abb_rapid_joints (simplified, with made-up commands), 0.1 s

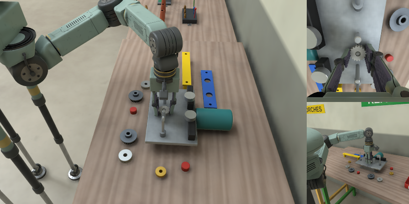R joints -44 105 79 104 73 97 28, 695 -86 80, 0 0 -100, -100 0 0, 35. Torso joints 602. Base. Camera 708 -645 670, -6 70 -71, 100 7 -1
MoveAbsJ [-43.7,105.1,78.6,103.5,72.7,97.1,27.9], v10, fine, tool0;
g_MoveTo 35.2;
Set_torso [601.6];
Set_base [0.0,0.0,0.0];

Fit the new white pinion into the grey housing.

MoveAbsJ [-43.7,104.9,78.9,103.6,73.0,96.9,27.8], v20, fine, tool0;
g_MoveTo 31.5;
Set_base [0.0,0.2,0.0];
